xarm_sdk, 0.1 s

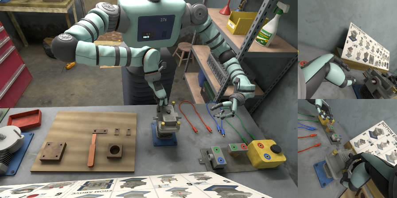R 442 -84 158, 0 0 -100, 99 16 0, 1, tips 15 28 90, 20 48 92, 5 37 61. L 542 135 157, -20 -95 -26, -98 21 0, 12, tips 13 -22 104, 13 -56 105, 5 -37 62. Base. Camera 871 -292 678, -65 24 -72, 29 96 6
right.set_servo_cartesian([441.5, -84.1, 158.1, -179.7, 0.1, 99.4])
right.set_gripper_position(14)
right.move_thumb(14.7, 28.5, 89.6)
right.move_index(19.7, 48.3, 91.6)
right.move_middle(5.1, 36.6, 60.8)
left.set_servo_cartesian([541.8, 135.1, 156.6, 179.7, -75.1, -101.7])
left.set_gripper_position(122)
left.move_thumb(12.7, -22.3, 104.2)
left.move_index(12.9, -56.4, 105.3)
left.move_middle(5.5, -36.6, 62.4)
base.move(0.0, 0.0, 0.0)

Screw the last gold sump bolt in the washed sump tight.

right.set_servo_cartesian([440.5, -83.0, 158.0, -179.7, 0.2, 99.4])
right.set_gripper_position(0)
right.move_thumb(17.7, 48.5, 77.6)
right.move_index(19.7, 27.3, 76.6)
right.move_middle(5.1, 36.6, 57.8)
left.set_servo_cartesian([541.5, 135.8, 156.7, 179.8, -75.1, -101.8])
left.set_gripper_position(125)
left.move_thumb(12.9, -22.4, 104.4)
left.move_index(12.5, -56.0, 105.1)
left.move_middle(5.4, -36.6, 62.6)
base.move(0.0, 0.1, 0.0)
